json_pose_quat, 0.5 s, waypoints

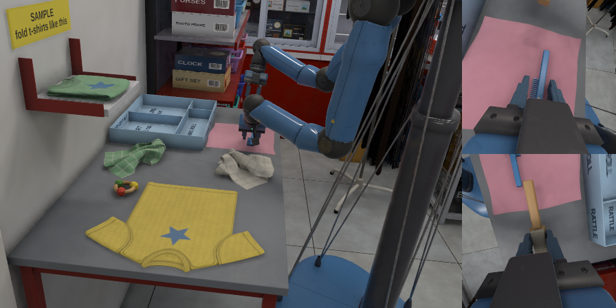R 566 -235 905, -4 32 -95, 93 36 9, 31. L 467 -38 842, 25 -60 -76, -92 -39 0, 40. Base. Camera -91 1275 1443, 39 -81 -43, -88 -46 7
{"right": {"position": [0.566, -0.235, 0.905], "rotation": [0.106, -0.551, -0.818, -0.125], "gripper": 0.031}, "left": {"position": [0.467, -0.038, 0.842], "rotation": [0.193, 0.781, -0.518, 0.291], "gripper": 0.040}, "base": [0.000, 0.000, 0.000]}

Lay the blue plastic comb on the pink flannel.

{"right": {"gripper": 0.021}, "left": {"position": [0.458, -0.019, 0.891]}}
